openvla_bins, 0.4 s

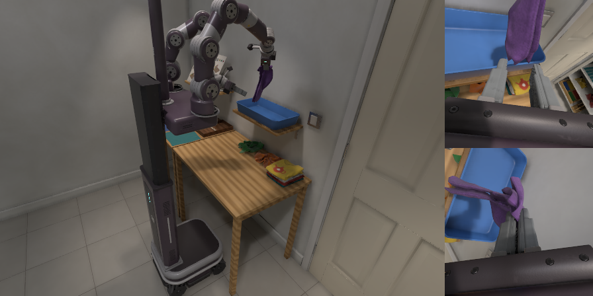R 242 -447 1357, 15 31 94, 19 -94 28, 7. L 124 -319 1432, 89 39 24, 12 31 -94, 34. Base. Camera 951, 2 -86 -50

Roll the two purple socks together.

128 128 128 128 128 128 18 142 135 125 125 104 110 169 128 128 128
